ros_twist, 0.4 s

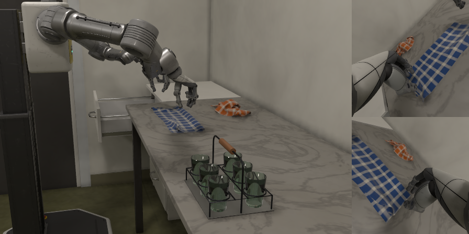R 595 -187 923, -1 0 -100, 96 29 -1, 29, tips 15 28 134, 25 73 135, 7 74 135, -11 44 71. L 558 180 923, 1 0 -100, -95 30 -1, 30, tips 15 -28 134, 25 -74 136, 6 -74 135, -11 -43 71. Base. Camera 140 -1779 1319, 24 93 -26, 97 -25 0

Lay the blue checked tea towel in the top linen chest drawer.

right_twist: {linear: {x: 0.000, y: 0.000, z: 0.000}, angular: {x: 0.00, y: 0.00, z: 0.00}}
right_gripper: {position: 0.030}
right_thumb: {thumb_x: 0.000, thumb_y: 0.000, thumb_z: 0.000}
right_index: {index_x: 0.000, index_y: 0.000, index_z: 0.000}
right_middle: {middle_x: 0.000, middle_y: 0.000, middle_z: 0.000}
right_ring: {ring_x: 0.000, ring_y: 0.000, ring_z: 0.000}
left_twist: {linear: {x: 0.000, y: 0.000, z: 0.000}, angular: {x: 0.00, y: 0.00, z: 0.00}}
left_gripper: {position: 0.060}
left_thumb: {thumb_x: -0.012, thumb_y: 0.078, thumb_z: 0.000}
left_index: {index_x: -0.017, index_y: -0.082, index_z: 0.003}
left_middle: {middle_x: -0.002, middle_y: 0.061, middle_z: -0.097}
left_ring: {ring_x: 0.000, ring_y: 0.000, ring_z: 0.000}
cmd_vel: {linear: {x: 0.000, y: 0.000}, angular: {z: 0.000}}
